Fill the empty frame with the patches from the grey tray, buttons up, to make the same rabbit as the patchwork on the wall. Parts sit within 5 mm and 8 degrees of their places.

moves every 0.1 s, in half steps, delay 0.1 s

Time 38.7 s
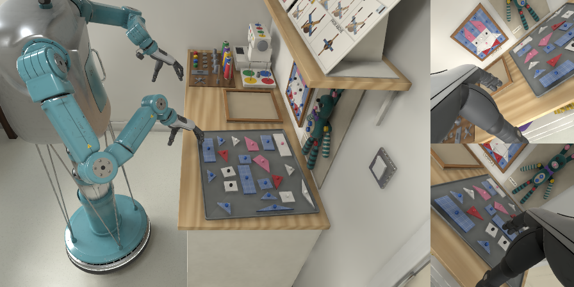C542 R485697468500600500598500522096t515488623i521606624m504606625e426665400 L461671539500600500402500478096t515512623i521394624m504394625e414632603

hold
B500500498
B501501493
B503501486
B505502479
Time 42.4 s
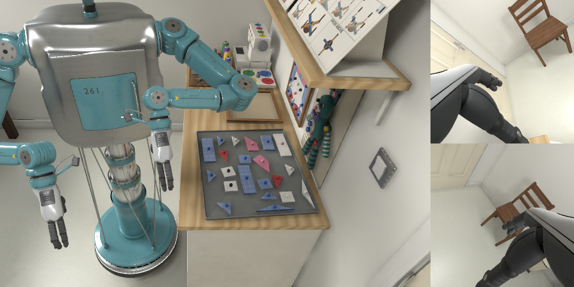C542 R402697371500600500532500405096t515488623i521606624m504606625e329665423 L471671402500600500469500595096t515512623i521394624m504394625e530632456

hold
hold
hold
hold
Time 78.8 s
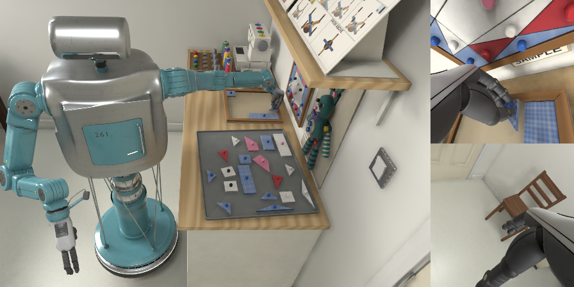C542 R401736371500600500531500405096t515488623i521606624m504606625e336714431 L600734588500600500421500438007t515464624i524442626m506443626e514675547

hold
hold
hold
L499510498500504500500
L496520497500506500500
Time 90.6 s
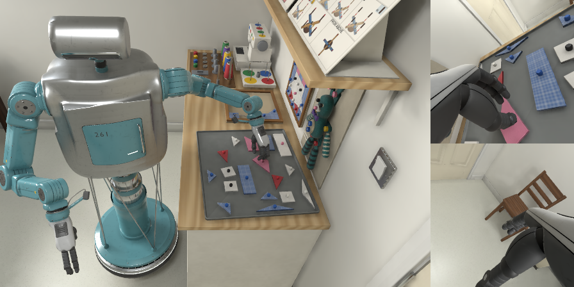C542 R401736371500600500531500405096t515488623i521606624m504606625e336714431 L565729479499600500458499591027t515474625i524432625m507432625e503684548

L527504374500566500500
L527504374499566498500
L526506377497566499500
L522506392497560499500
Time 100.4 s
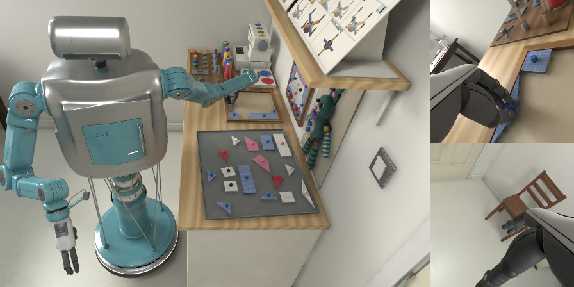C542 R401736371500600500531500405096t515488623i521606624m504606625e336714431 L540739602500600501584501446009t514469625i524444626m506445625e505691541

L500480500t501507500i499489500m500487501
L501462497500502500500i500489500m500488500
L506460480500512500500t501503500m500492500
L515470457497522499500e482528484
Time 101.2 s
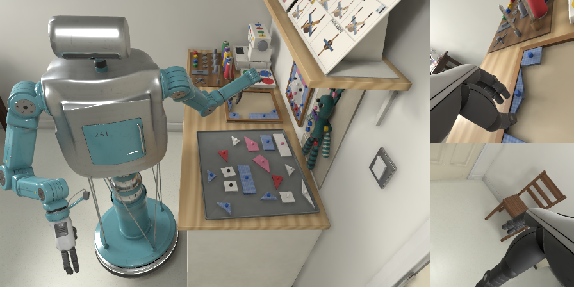C542 R401736371500600500531500405096t515488623i521606624m504606625e336713431 L544730591500600500571500430028t515475625i524432626m506432625e503700533

L534494395500552500500e503552403
L538494385500556500500e505548389
L539494382498558501500e500538394
L538496385498558501500e486528420
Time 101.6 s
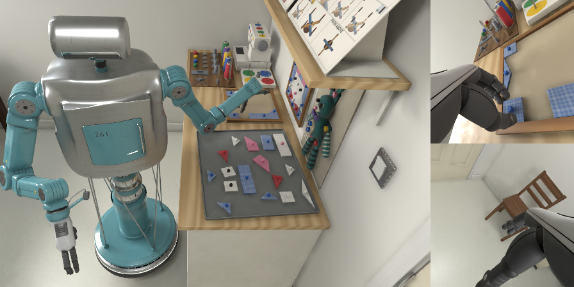C542 R401736371500600500531500405096t515488623i521606624m504606625e336714431 L550729569500600501542500409028t515475625i524432625m506432625e503711513

L539498386501556502500
L538500385500556500500
L538500385498558501500
L538500385498558501500e476510474
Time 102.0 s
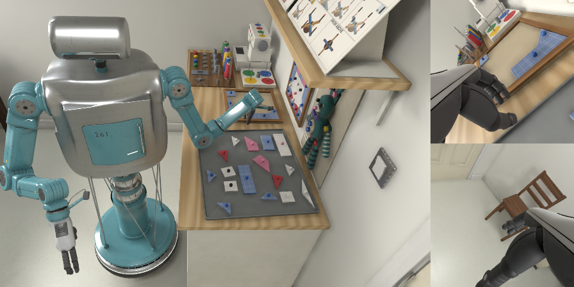C542 R401736371500600500531500405096t515488623i521606624m504606625e336714431 L558728545500600501501501400028t515475625i524432625m506432625e499716499

L538502385498558501500e479508479
L538502385497556499500e485506478
L538504385497556499500e491504480
L540504384498558501500e496502482
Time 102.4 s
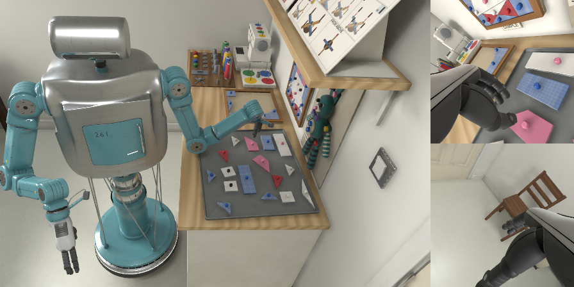C542 R401736371500600500531500405096t515488623i521606624m504606625e336714431 L566728520500600501460501408028t515475625i524432625m506432625e494718493

L538506385498558501500e501500484
L538506385500558500500e507498486
L538508385500556500500e511496486
L538510385497556499500e517494485
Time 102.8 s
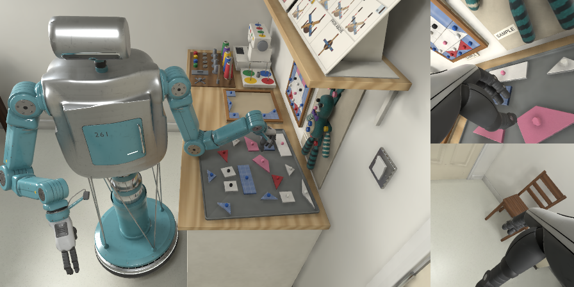C542 R401736371500600500531500405096t515488623i521606624m504606625e336714431 L575729496500600501426500433028t515475625i524432625m506432625e495718490

L539512386497556499500e521494488
L535516401498550501500
L527522421498540501500
L518524449497526499500
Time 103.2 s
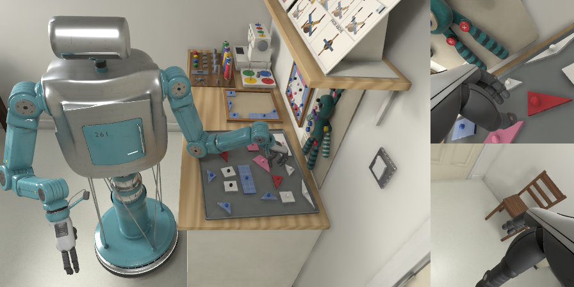C542 R401736371500600500531500405096t515488623i521606624m504606625e336714431 L582731472500600501406500467028t515475625i524432625m506432625e499717487

L510522475499514498500
L503514492
hold
hold
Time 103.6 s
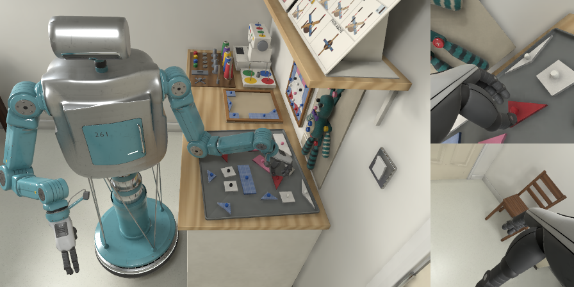C542 R401736371500600500531500405096t515488623i521606624m504606625e336714431 L585736465500600500402500479028t515475625i524432625m506432625e499717486

hold
hold
L500514500t500497499i500501500m500502500
L500526500t500494499i500504500m500505500
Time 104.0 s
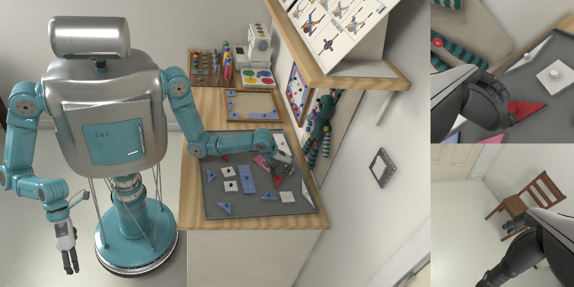C542 R401736371500600500531500405096t515488623i521606624m504606625e336714431 L585736465500600500402500479028t515475625i524432625m506432625e499717486

L500526500t500495500
L501516502i500504500m500505500
L503508501t500497500i500504500m500505500
Lt500496500i500504500m500505500
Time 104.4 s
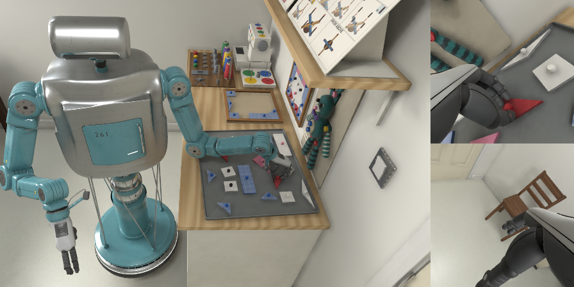C542 R401736371500600500531500405096t515488623i521606624m504606625e336714431 L585741465500600500402500479017t515469624i524437625m506439625e498717487

L500500500t500496500i500504500m500505500
Lt500496500i500504500m501505500
Lt500496500i500504500m501505500
Lt500501500i500504500m501500500
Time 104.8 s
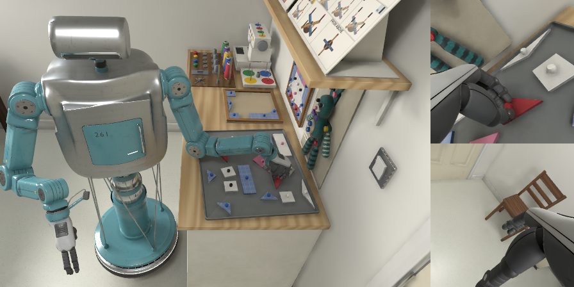C542 R401736371500600500531500405096t515488623i521606624m504606625e336714431 L585741465500600500402500479009t515466625i524441625m507443626e498717487

Lt500500499i500505500m500499499
L499500498t500495499i499500500m499503499
L499490498t500493499m499504499
L500476500
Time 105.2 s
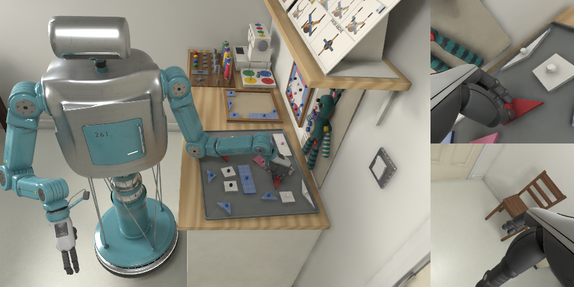C542 R401736371500600500531500405096t515488623i521606624m504606625e336714431 L585740465500600500402500479008t515466625i524442626m506444626e498717486

L500462509i500501499
L496456520t500496499i500502499
L489464543500498500500
L482478568
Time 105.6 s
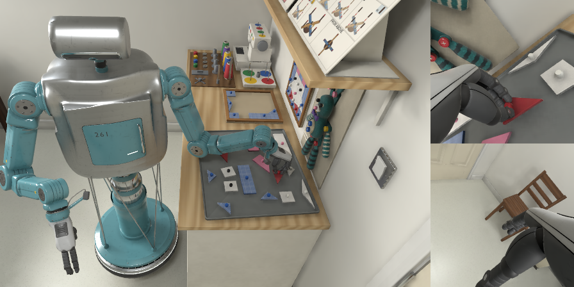C542 R401736371500600500531500405096t515488623i521606624m504606625e336714431 L584733468501600500402501479007t515465625i524442625m506444626e499717487

L472490595499496503500
L468494615499494503500
L466494625500494500500i499503499
L467496626502494499500t500495498e459498568
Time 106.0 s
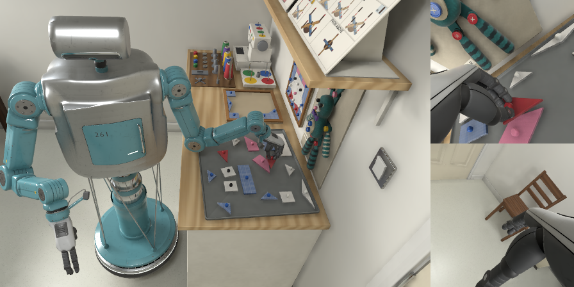C542 R401736371500600500531500405096t515488623i521606624m504606625e336714431 L578730489500600500403499476007t515465625i524442625m506444626e495718496

L467498626502494499500
L466498625501494502500
L466498625500494500500
L466498625500492500500
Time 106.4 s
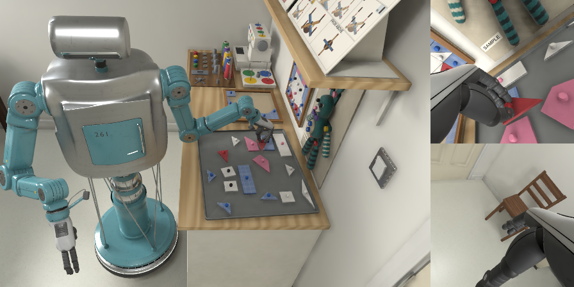C542 R401736371500600500531500405096t515488623i521606624m504606625e336713431 L571729515500600500404500472007t515465624i523442625m506444626e486717509

L466500625
L466500625503494501500
L467500626503492501500
L466500625500492500500
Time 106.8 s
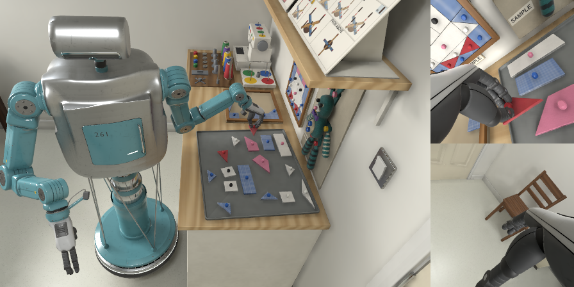C542 R401736371500600500531500405096t515488623i521606624m504606625e336713431 L564729542500600500405500467007t515465624i523442625m506444626e479714521

L464502625500494500500
L464502625502494499500
L466502625502494499500
L466502625500494500500e496468544
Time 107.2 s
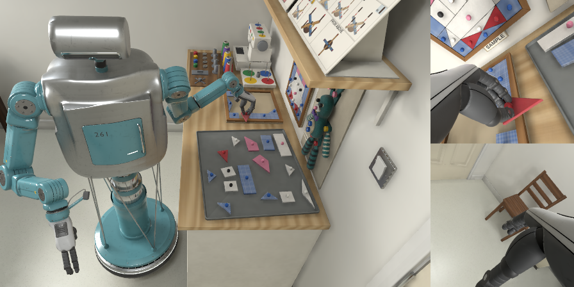C542 R401736371500600500531500405096t515488623i521606624m504606625e336713431 L557730568500600500407500463007t515465624i523442625m506444626e474708531

L466500625500494500500e504466545
L466502625502494499500e506460546
L468502624502494499500e512454548
L467504622503494501500e519450549
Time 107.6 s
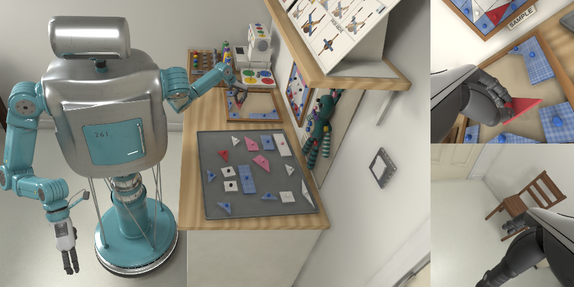C542 R401736371500600500531500405096t515488623i521606624m504606625e336713431 L549730598500600500409500459007t515465624i523442625m506444626e475698543

L470506605503494501500e523454544
L477508582t499495499m500504498
L486514551500498500500
L493518528500498500500
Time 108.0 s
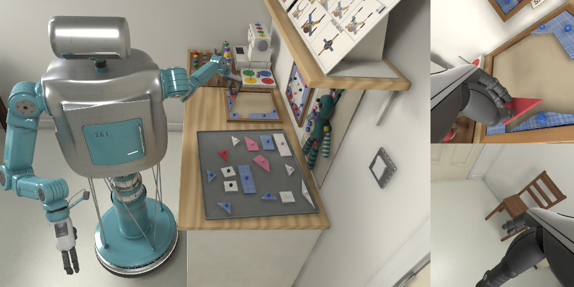C542 R401736371500600500531500405096t515488623i521606624m504606625e336714431 L544731615500600500410500456007t515465624i523442625m506445625e478690549

L498514510
L499506503
hold
hold
hold
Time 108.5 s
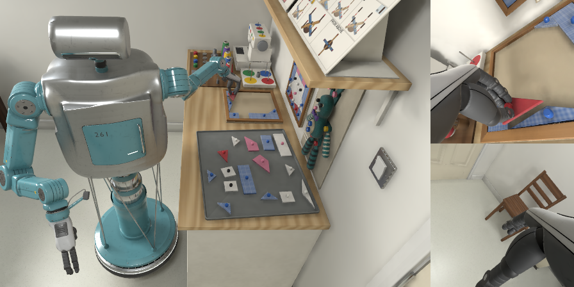C542 R401736371500600500531500405096t515488623i521606624m504606625e336714431 L543734617500600500410500456007t515465625i523442625m506445625e480689551

L500510500500498500500
L499518503500496500500
L501522502
L500522500
L496516502
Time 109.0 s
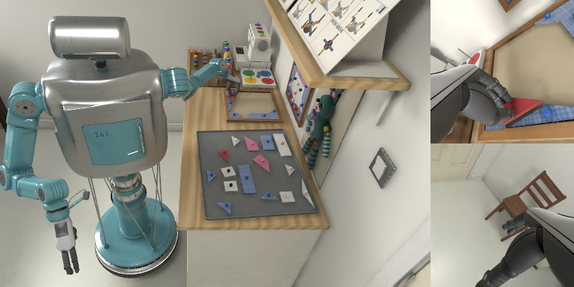C542 R401736371500600500531500405096t515488623i521606624m504606625e336714431 L543737617500600500411500454007t515465625i523442625m506445625e480690550

L495510503
L495506504
L496506502
hold
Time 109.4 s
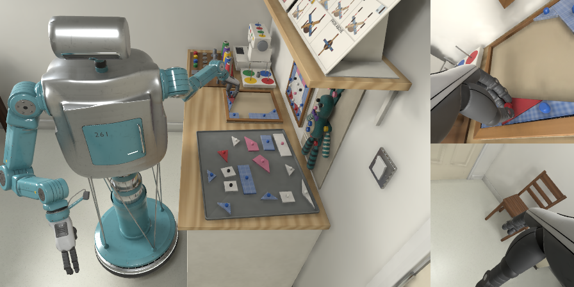C542 R401736371500600500531500405096t515488623i521606624m504606625e336714431 L543739618500600500411500454007t515465625i523442625m506445625e481689550

hold
hold
L500502500e488490508
Le480482514
Le478480515
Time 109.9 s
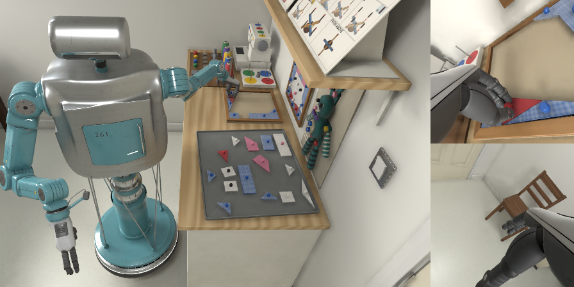C542 R401736371500600500531500405096t515488623i521606624m504606625e336714431 L543739618500600500411500454007t515465625i523442625m506445625e480689551

Lt499497499i500501500m500502499e482482513
Lt500499500m500501500
Lt500501500i500499500m500499500
Lt500502500i500499500m500499500
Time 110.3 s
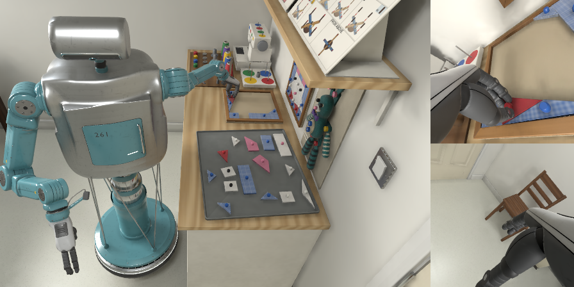C542 R401736371500600500531500405096t515488623i521606624m504606625e336714431 L542739618500600500411500454008t515466625i524441625m506444626e476685553

Lt500502500i500498500m500498500
Lt500503500i500497500m500497500
L500496500t500507500i500494500m500491500
L500478500t500511500i500492500m500489500
L500460496500502500500t500508500i500494500m500492500
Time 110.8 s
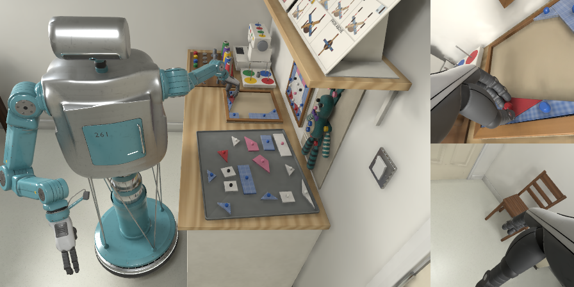C542 R401736371500600500531500405096t515488623i521606624m504606625e336714431 L542739618500600500411500454018t515470625i524437625m506438625e476685553

L502458477500508500500t500503500
L506466451500518500500t500499500
L509478416500530500500
L508486390500540500500
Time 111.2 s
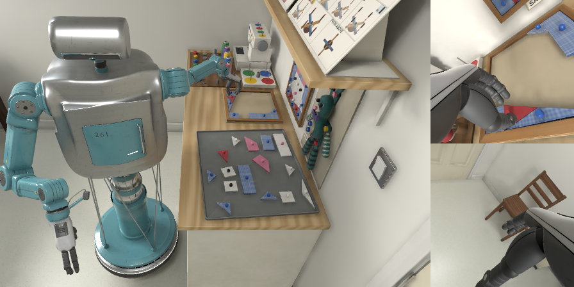C542 R401736371500600500531500405096t515488623i521606624m504606625e336714431 L543731611500600500407500463028t515475625i524432625m506432625e471685553

L504490378498544501500
L504492377498544501500e466526474
L502494377497546499500e473530471
L497498377497546499500e474526473
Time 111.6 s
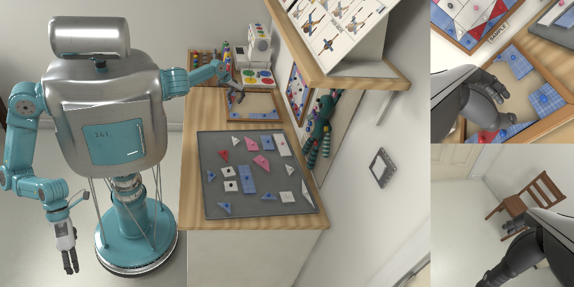C542 R401736371500600500531500405096t515488623i521606624m504606625e336714431 L544729586500600501400500493028t515475625i524432625m506432625e462690549

L493498377498546501500e474518477
L489498379498546501500e475514479
L486500378498546501500e477514480
L483502380498546501500e480514481
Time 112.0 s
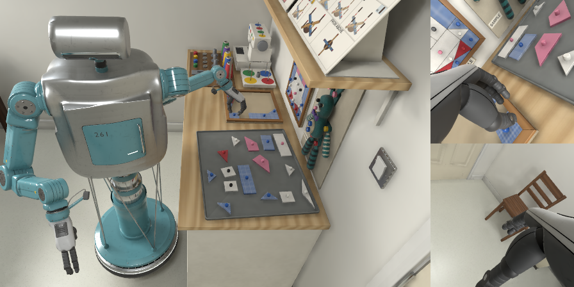C542 R401736371500600500531500405096t515488623i521606624m504606625e336714431 L542728560500600501403500525028t515475625i524432625m506432625e456694543

L480504379498546501500
L477504381498546501500e479498492
L473504382497544499500e474476510
L469506384498544501500e478468519
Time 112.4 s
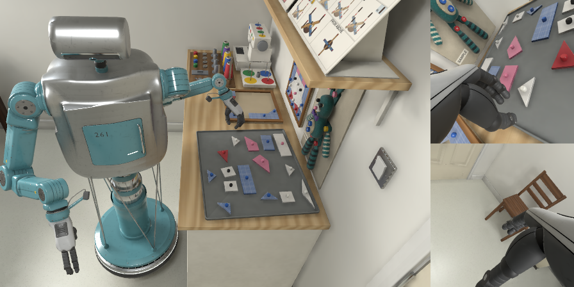C542 R401736371500600500531500405096t515488623i521606624m504606625e336714431 L538729535500600501417499555028t515475625i524432625m506432625e452696540

L467510383498544501500e490476516
L467512387498544501500e499476521
L468520404497538499500e502468528
L474524426498530501500e509470529
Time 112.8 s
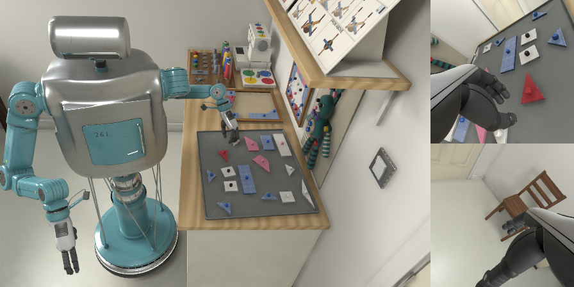C542 R401736371500600500531500405096t515488623i521606624m504606625e336713431 L531731511500600501438499578028t515475625i524432625m506432625e449690544

L483524455500518500500e511480519
L492520477500508500500e507490510
L497512493e502496504
L499504498498502501500
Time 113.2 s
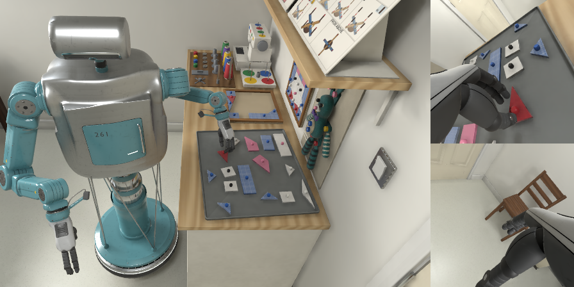C542 R401736371500600500531500405096t515488623i521606624m504606625e336714431 L528735502500600501447499585028t515475625i524432625m506432625e451686548

hold
hold
L498514501t500496500i500503500m500504500e503492505
L498528501t500494500i500505500m500505500e505486511
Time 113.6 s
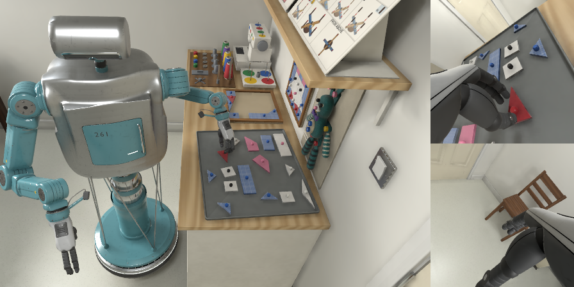C542 R401736371500600500531500405096t515488623i521606624m504606625e336713431 L528736502500600500448500585027t515474625i524432625m506432625e451686548

L501526502i500505500m500505500e505488511
L501516502t500495500i500505500m500506500e507488510
L500508500t500495500i500505500m500505500e505492506
Lt500495500i500505500m500506500
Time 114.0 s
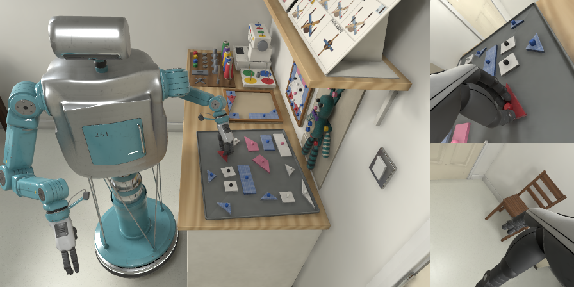C542 R401736371500600500531500405096t515488623i521606624m504606625e336713431 L528740502500600500448500585013t515467625i524439626m506440626e452683550

Lt500495500i500505500m500506500
Lt500499500i500505500m500506500
Lt500500499i500506499m500500499
Lt501494498i500502499m500502498
